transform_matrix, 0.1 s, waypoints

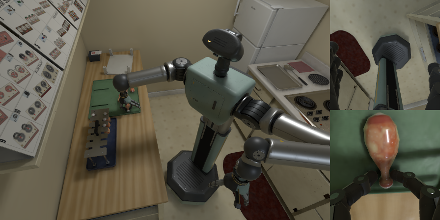R 279 -610 29, -4 2 -100, -88 46 5, 18, tips 0 -20 144, 23 99 133, 0 15 145, -23 100 131. L 356 341 331, 0 0 -100, 48 -88 -1, 126, tips 0 76 145, 23 -74 147, 0 -74 147, -23 -74 147. Base. Camera 727 330 1106, -46 -49 -74, -74 67 1
right matrix: -0.465 -0.884 -0.042 0.279 -0.885 0.465 0.019 -0.610 0.003 0.046 -0.999 0.029; gripper: 0.018; thumb: 0.000 -0.020 0.144; index: 0.023 0.099 0.133; middle: 0.000 0.015 0.145; ring: -0.023 0.100 0.131
left matrix: 0.876 0.482 -0.004 0.356 0.482 -0.876 0.004 0.341 -0.001 -0.005 -1.000 0.331; gripper: 0.126; thumb: 0.000 0.076 0.145; index: 0.023 -0.074 0.147; middle: 0.000 -0.074 0.147; ring: -0.023 -0.074 0.147
base: 0.000 0.000 0.000

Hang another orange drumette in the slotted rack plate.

right matrix: -0.467 -0.883 -0.040 0.277 -0.884 0.467 0.019 -0.610 0.002 0.044 -0.999 0.019; gripper: 0.024; thumb: 0.000 -0.022 0.146; index: 0.023 0.103 0.129; middle: 0.000 0.020 0.147; ring: -0.023 0.102 0.130
left matrix: 0.882 0.471 -0.004 0.354 0.471 -0.882 0.006 0.341 -0.001 -0.007 -1.000 0.331
